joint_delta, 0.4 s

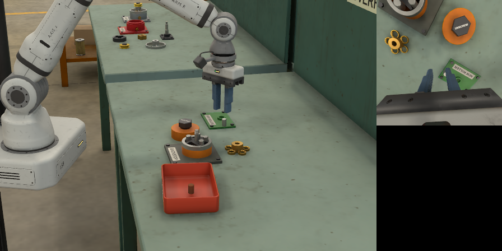R joints -6 27 92 -1 61 -51, 615 57 77, 0 -1 -100, -84 54 -1, 28. Torso joints 391. Camera 815 -1568 680, -17 91 -37, 98 18 0

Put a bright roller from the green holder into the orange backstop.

R471517502503480528500
